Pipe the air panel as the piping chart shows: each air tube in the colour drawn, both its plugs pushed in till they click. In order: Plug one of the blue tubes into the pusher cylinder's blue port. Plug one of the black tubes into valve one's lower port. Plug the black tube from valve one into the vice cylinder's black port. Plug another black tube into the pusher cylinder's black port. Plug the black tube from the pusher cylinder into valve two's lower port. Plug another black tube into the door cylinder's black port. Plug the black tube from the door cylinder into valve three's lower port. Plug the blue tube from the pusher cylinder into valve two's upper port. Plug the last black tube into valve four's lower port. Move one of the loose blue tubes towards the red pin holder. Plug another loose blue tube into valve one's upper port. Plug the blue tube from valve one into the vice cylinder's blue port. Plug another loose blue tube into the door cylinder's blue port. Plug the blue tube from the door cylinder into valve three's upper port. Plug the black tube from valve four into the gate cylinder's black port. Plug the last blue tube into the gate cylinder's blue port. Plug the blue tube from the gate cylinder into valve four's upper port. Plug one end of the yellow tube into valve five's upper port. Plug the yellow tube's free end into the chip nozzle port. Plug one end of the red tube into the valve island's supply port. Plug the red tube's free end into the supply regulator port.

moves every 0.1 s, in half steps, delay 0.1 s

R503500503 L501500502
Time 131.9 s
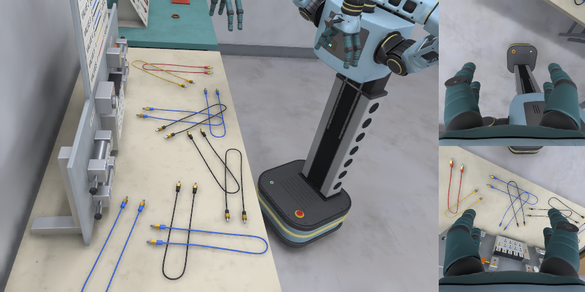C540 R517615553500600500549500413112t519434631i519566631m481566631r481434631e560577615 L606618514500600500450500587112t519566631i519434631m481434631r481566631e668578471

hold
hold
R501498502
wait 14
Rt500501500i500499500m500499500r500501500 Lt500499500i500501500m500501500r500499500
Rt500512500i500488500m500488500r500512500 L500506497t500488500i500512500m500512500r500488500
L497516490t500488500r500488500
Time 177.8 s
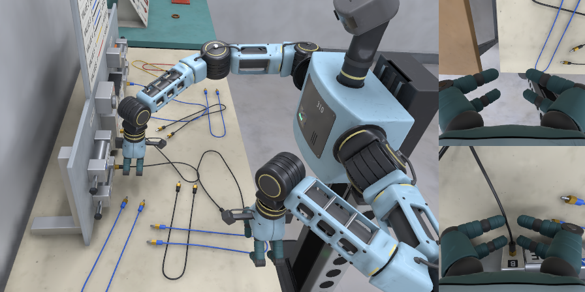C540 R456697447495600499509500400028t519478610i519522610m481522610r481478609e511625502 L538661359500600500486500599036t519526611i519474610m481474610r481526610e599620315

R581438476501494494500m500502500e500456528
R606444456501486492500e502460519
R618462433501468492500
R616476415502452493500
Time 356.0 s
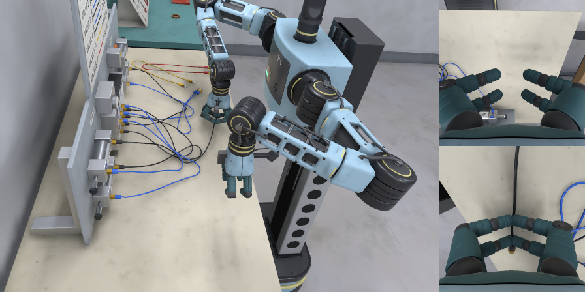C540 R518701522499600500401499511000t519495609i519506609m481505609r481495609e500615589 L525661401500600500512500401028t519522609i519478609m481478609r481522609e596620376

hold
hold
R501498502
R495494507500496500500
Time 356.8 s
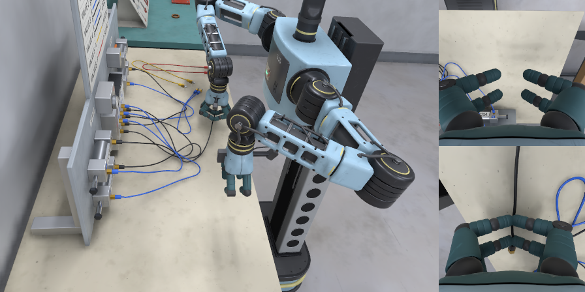C540 R515698525500600500400500504000t519495609i519506609m481505609r481495609e504613596 L525661402500600500512500401028t519522609i519478609m481478609r481522609e596620377

R439434574500450500500
R439430587502442499500m500480478
R443430595503438500500
R445438601506434501500
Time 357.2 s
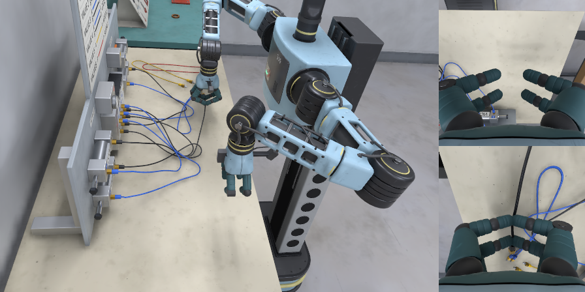C540 R504687538500600499403500474000t519495609i519506609m481505609r481495609e518609612 L525661402500600500512500401028t519522609i519478609m481478609r481522609e596620377

R449446605507430502500
R454456609508428504500
R462462612508426504500
R470466616508424507500
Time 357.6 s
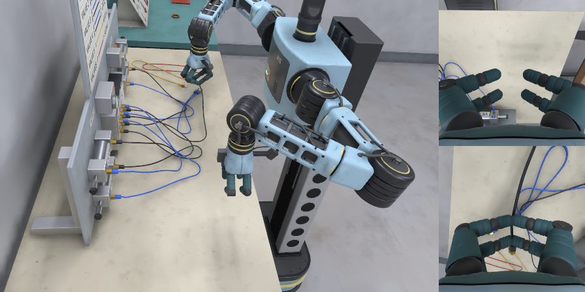C540 R495678555498600501422499437000t519495609i519506609m481505609r481495609e534614623 L525661402500600500512500401028t519522609i519478609m481478609r481522609e596620377

R474468618508424507500
R466470617508424507500
R451470611506426508500
R436472605506428508500i500478477
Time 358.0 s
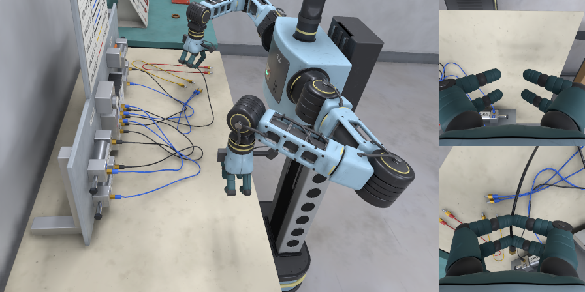C540 R489672575493600501458499409000t519495609i519506609m481505609r481495609e549622628 L525661402500600500512500401028t519522609i519478609m481478609r481522609e596620377

R424474600506432508500
R406482588505440506500
R390490573502450506500
R375500549504464505500e419452475
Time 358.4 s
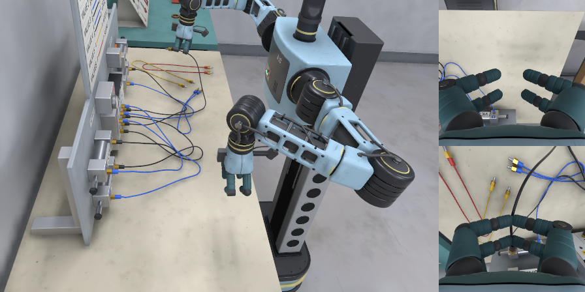C540 R475668592490599499496499400000t519495609i519506609m481505609r481495609e547620627 L525661402500600500512500401028t519522609i519478609m481478609r481522609e596620377

R369510528504476505500e403444465
R378518514504486505500e401444456
R394524505e412462455
R426524500
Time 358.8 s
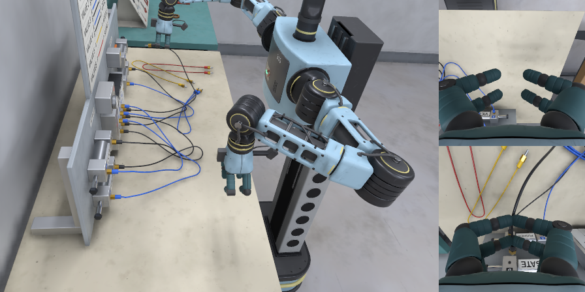C540 R453671596489599498511499401000t519495609i519506609m481505609r481495609e530611620 L525661402500600500512500401028t519522609i519478609m481478609r481522609e596620377

R452522498
hold
R492506499
hold
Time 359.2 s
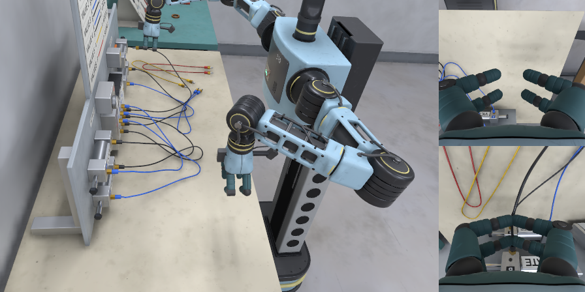C540 R445674596488599498512500401000t519495609i519506609m481505609r481495609e525611617 L525661402500600500512500401028t519522609i519478609m481478609r481522609e596620377

hold
hold
R494502502499498511500
R485506504498498520500
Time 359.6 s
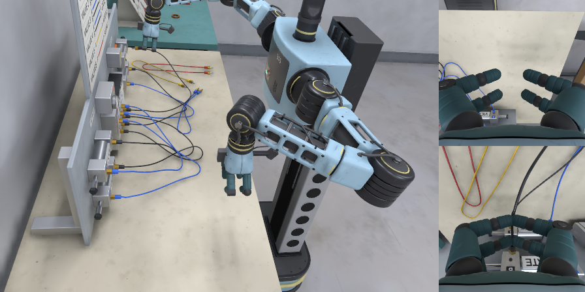C540 R444674596488599499512500401000t519495609i519506609m481505609r481495609e525611617 L525661402500600500512500401028t519522609i519478609m481478609r481522609e596620377

R481506505499500518500
R481502502
R482500499
R482498497
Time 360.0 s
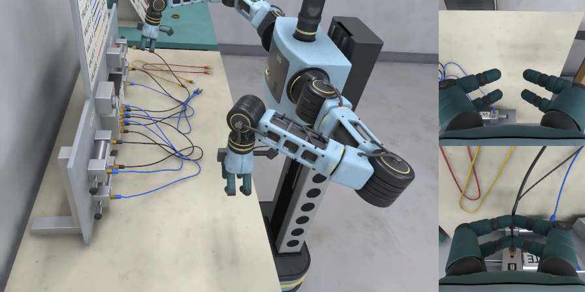C540 R441675597479598498512501401000t519495609i519506609m481505609r481495609e525612618 L525661402500600500512500401028t519522609i519478609m481478609r481522609e596620377

R483498498
R484498500
R490498500498500501500
hold
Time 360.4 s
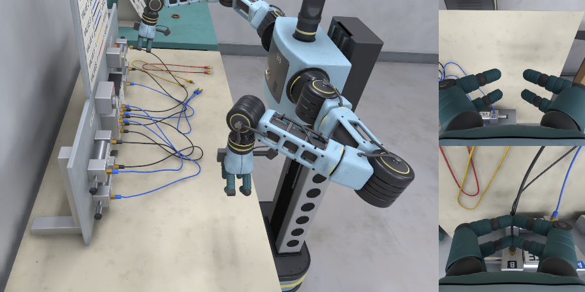C540 R438675597479598498512501401000t519495609i519506609m481505609r481495609e523611616 L525661402500600500512500401028t519522609i519478609m481478609r481522609e596620377

hold
hold
R500498500
hold
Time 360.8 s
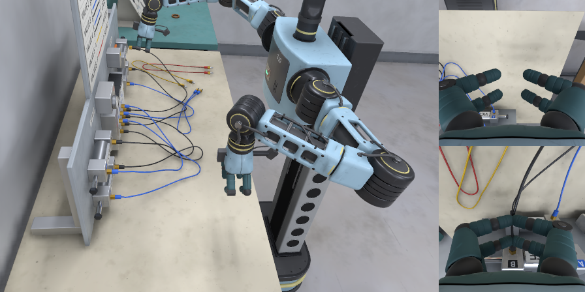C540 R438675597479598497512500401000t519495609i519506609m481505609r481495609e523611616 L525661402500600500512500401028t519522609i519478609m481478609r481522609e596620377

R492498499
R483498498
R478496498
R475496497501500502500
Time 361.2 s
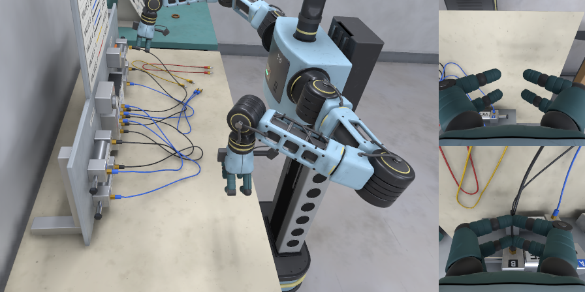C540 R437675597479598497512500401000t519495609i519506609m481505609r481495609e522611616 L525661402500600500512500401028t519522609i519478609m481478609r481522609e596620377

R475498497
R478502498
R479500496
R480500498
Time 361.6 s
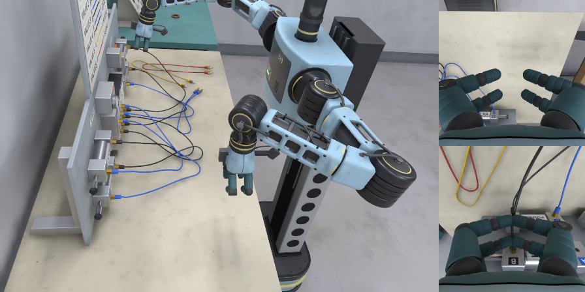C540 R435675597478597498512501401000t519495609i519506609m481505609r481495608e520611614 L526661402500600500512500401028t519522609i519478609m481478609r481522609e596620377

R489500499
R499500498
R507500499
R513500500
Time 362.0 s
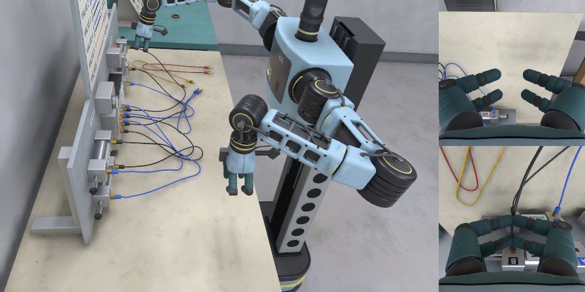C540 R436675597477597498512501401000t519495609i519506609m481505609r481495608e522611615 L526661402500600500512500401028t519522609i519478609m481478609r481522609e596620377

R513498500
hold
Rt500514486i500479479m500481480r500519480
Rt500513487i500480480m500482482r500518482
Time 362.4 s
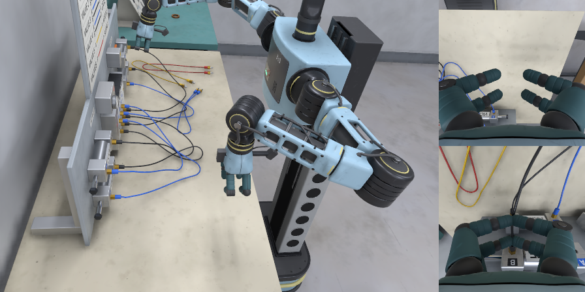C540 R436675596478597498512500401000t519495609i519506609m481505609r481495609e523612616 L525661402500600500512500401028t519522609i519478609m481478609r481522609e596620377

Rt500515486i500479478m500481480r500519480
Rm500481479r500520479
R502498499t500507491i500486486m500488487r500512487
R500496500499500498500t500492499i500504497m500506498r500495498
R503488500t500482501i500518501m500519502r500481502
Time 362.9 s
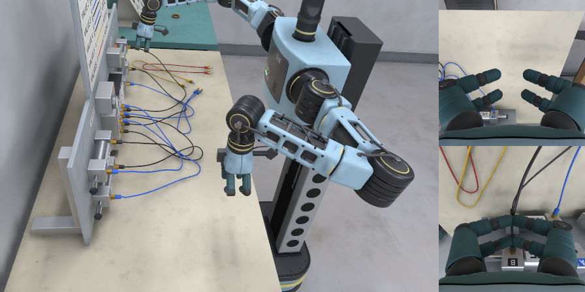C540 R436675596478598498512500401000t519493608i519506608m481506608r481494608e522611616 L525661402500600500512500401028t519522609i519478609m481478609r481522609e596620377

R510476500t500483502i500522502m500522502r500479502e503488500
R528460500500500497500t500486502i500517503m500518502r500483502
R552450497501500492500i500508501m500508501r500492501
R586450492502500483500t500497500m500502500r500498500
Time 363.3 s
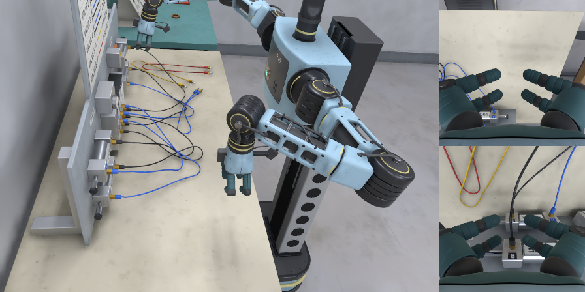C540 R440670596480598498512500401035t519475610i519526610m481526610r481474610e525610617 L525661402500600500512500401028t519522609i519478609m481478609r481522609e596620377

R615460487501506476500
R632474479502522473500
R630490473502544473500
R613504466500568477500
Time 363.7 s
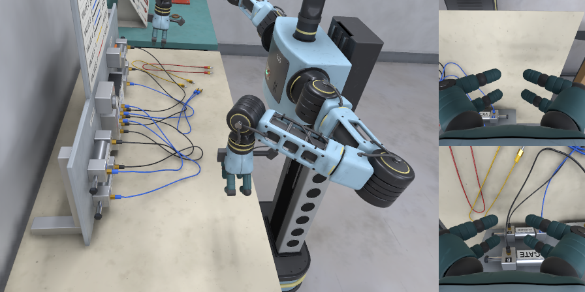C540 R461664593493600500501500400036t519474610i519526610m481526610r481474610e535613623 L525661402500600500512500401028t519522609i519478609m481478609r481522609e596620377

R595514462497588484500
R576520460497600490500
R564524462498606494500
R554526462497608497500
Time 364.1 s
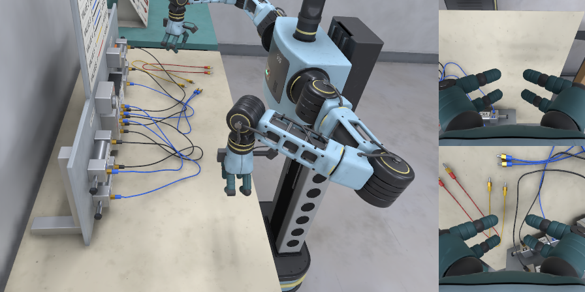C540 R475667587499600501448500415036t519474610i519526610m481526610r481474610e541617626 L525661402500600500512500401028t519522609i519478609m481478609r481522609e596620377

R551526462497608497500
R548526461499608498500
R548528461499606498500
R548534461500606500500
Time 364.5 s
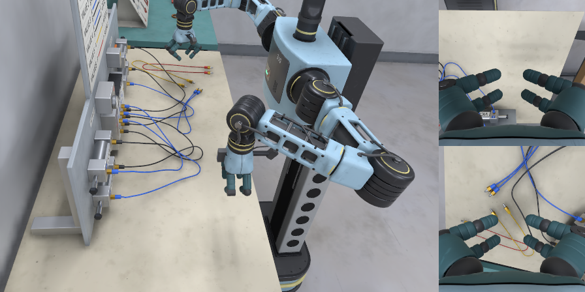C540 R483672580500600501407500463036t519474610i519526610m481526610r481474610e544619626 L525661402500600500512500401028t519522609i519478609m481478609r481522609e596620377

R548542464499606498500
R545560467499600498500
R540578470498586501500
R528592480498558501500
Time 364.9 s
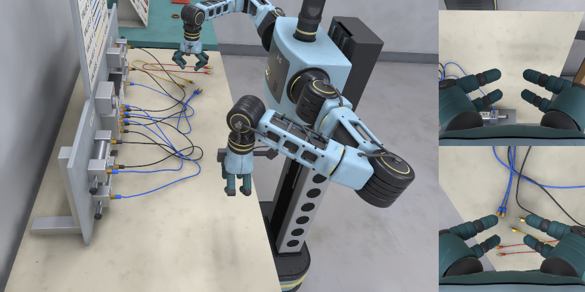C540 R491682574501600501403501522036t519474610i519526610m481526610r481474610e545621627 L525661402500600500512500401028t519522609i519478609m481478609r481522609e596620377

R517594489498530501500
R507576497
R503554500
R503528500
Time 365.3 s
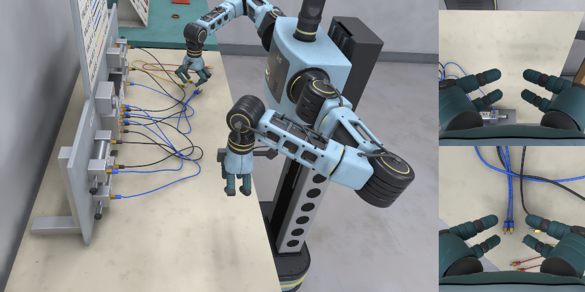C540 R493696573501600500406501535036t519474610i519526610m481526610r481474610e543622626 L525661402500600500512500401028t519522609i519478609m481478609r481522609e596620377

hold
hold
hold
hold
hold
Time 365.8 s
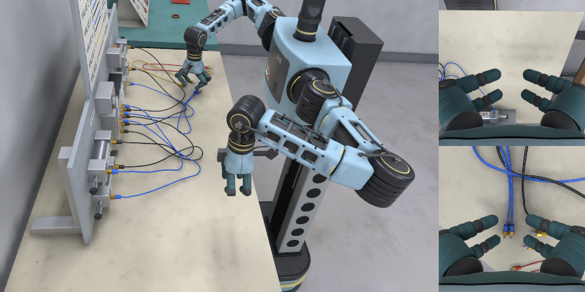C540 R493697573500600500406501535036t519474610i519526610m481526610r481474610e543622626 L525661402500600500512500401028t519522609i519478609m481478609r481522609e596620377

R500512500491502505500t500511499i500489499m500489499r500511499
R500526500482504509500
R498538501476506512500t500506499m500493499
R500542503476506509500t500505499i500494499m500494499r500506499
R500536503481504508500t500505497i500494496m500494496r500506496
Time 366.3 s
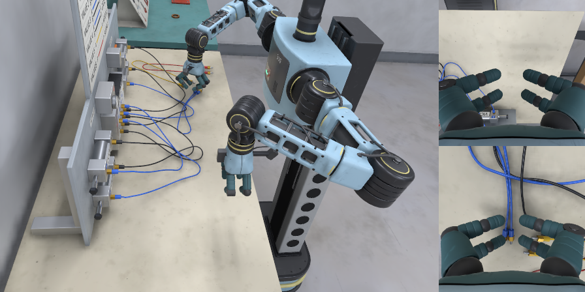C540 R492702572496599490407500537016t519483609i519516609m481517609r481484609e548624627 L525661402500600500512500401028t519522609i519478609m481478609r481522609e596620377

R501528502t500503500i500498500m500497500r500502500
R502522499t500504497i500492495m500493495r500508495
R502520499t500499502i500501502m500501502r500499502
R503520500498500501500
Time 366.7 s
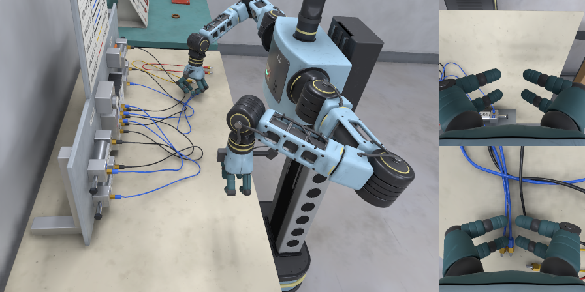C540 R492707572493598484408500538005t519489607i519510607m481511606r481490607e549624628 L525661402500600500512500401028t519522609i519478609m481478609r481522609e596620377

R501516502t500498502m500503503
R503512500i500502501r500498501
hold
hold
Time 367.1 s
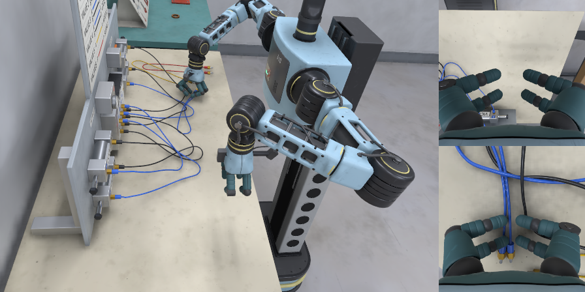C540 R492710572493598483408500538010t519487609i519513609m481513609r481488608e548624627 L525661402500600500512500401028t519522609i519478609m481478609r481522609e596620377

Rr500498502
hold
Rt500505500i500495500m500495500r500503502
R501500502500502500500
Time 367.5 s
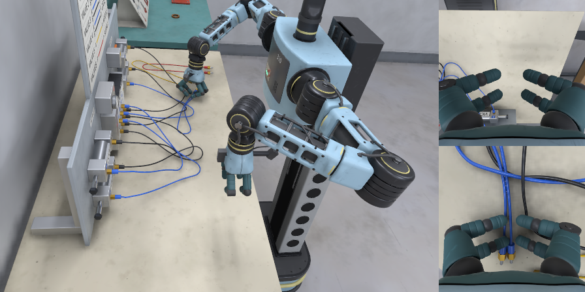C540 R492710572493598483408500538011t519487609i519513609m481513609r481488607e548624627 L525661402500600500512500401028t519522609i519478609m481478609r481522609e596620377

Rt500505500i500495500m500495500r500503502
Rt500505500i500495500m500495500r500504502
Rt500505500i500495500m500495500r500504501
Rt500505500i500495500m500494500r500502501
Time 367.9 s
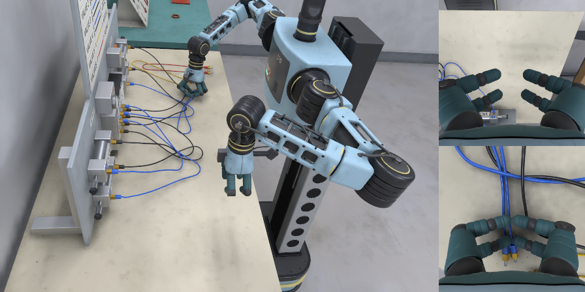C540 R492710572493598483408500539000t519493610i519507609m481508610r481492609e548624627 L525661402500600500512500401028t519522609i519478609m481478609r481522609e596620377

Rt500506499i500494499m500498499r500499500
Ri500494499m500499498
Rt500503497i500495496m500495496r500504498
Rt500508492i500487489m500487490r500512493
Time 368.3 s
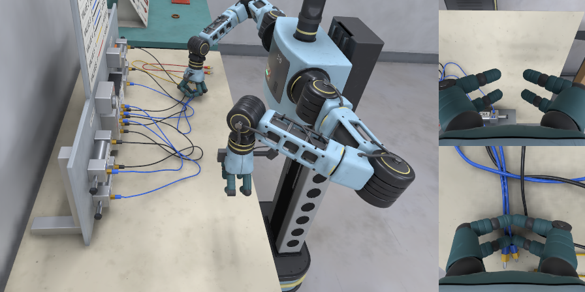C540 R492710572493598483408500539000t519495612i519507612m481507610r481491608e548624627 L525661402500600500512500401028t519522609i519478609m481478609r481522609e596620377

Rt500513486i500480479m500481482r500518485
Rt500516483i500477474m500478476r500521479
Rt500515485i500478475r500521479
Rm500479477
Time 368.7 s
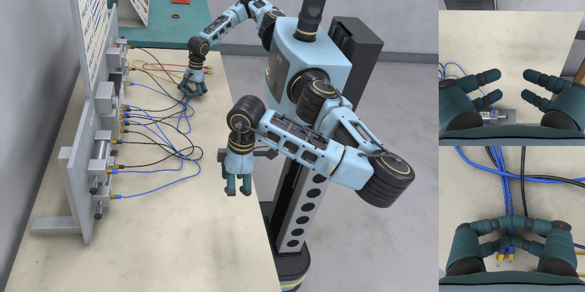C540 R492710572493598483408500539000t519497609i519506610m481504609r481493608e548624627 L525661402500600500512500401028t519522609i519478609m481478609r481522609e596620377

hold
Ri500478476
hold
hold
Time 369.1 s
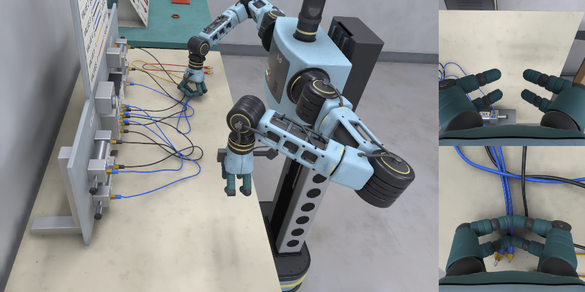C540 R492710572493598483408500539000t519497608i519505610m481504609r481494608e548624627 L525661402500600500512500401028t519522609i519478609m481478609r481522609e596620377

hold
hold
hold
hold
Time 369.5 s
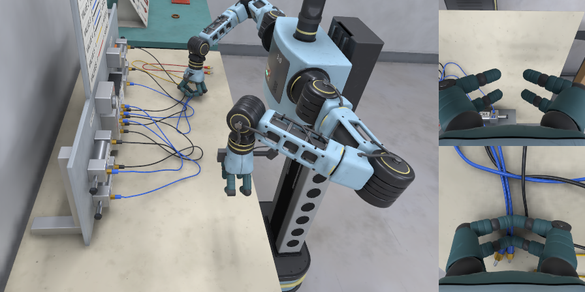C540 R492710572493598483408500539000t519497608i519505610m481504609r481494608e548624627 L525661402500600500512500401028t519522609i519478609m481478609r481522609e596620377

hold
R501500502498500501500
hold
R501498502
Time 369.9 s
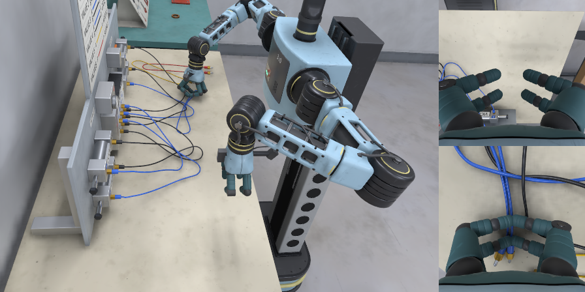C540 R492710572493598483408500539000t519497608i519505610m481504609r481494608e549624628 L525661402500600500512500401028t519522609i519478609m481478609r481522609e596620377

R503496500
R502492499
R500486500
R498472501
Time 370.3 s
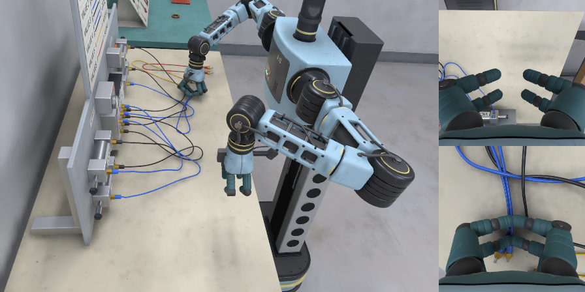C540 R492709572493598483408500539000t519497608i519505610m481504609r481494608e549624628 L525661402500600500512500401028t519522609i519478609m481478609r481522609e596620377

R497460503
R495452504
R494450505
R494460505
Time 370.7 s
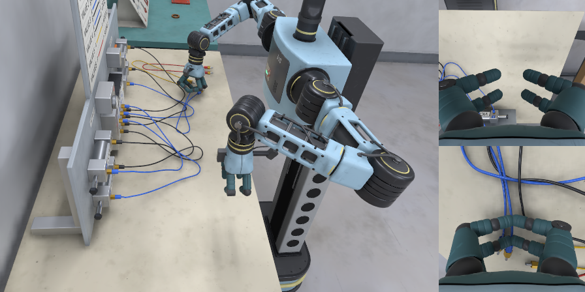C540 R491702573492598483408500539000t519497608i519505610m481504609r481494608e552624628 L525661402500600500512500401028t519522609i519478609m481478609r481522609e596620377

R497472503
R498484501
hold
hold
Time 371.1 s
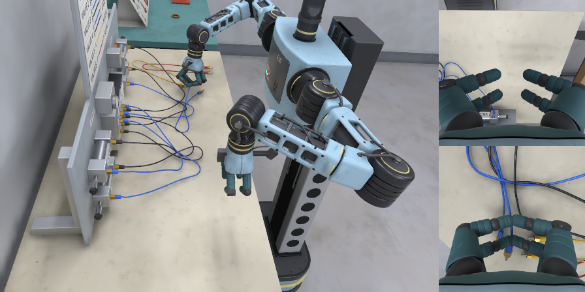C540 R490698573492598483408500539000t519497608i519505610m481504609r481494608e553624628 L525661402500600500512500401028t519522609i519478609m481478609r481522609e596620377

hold
R502500499
hold
hold
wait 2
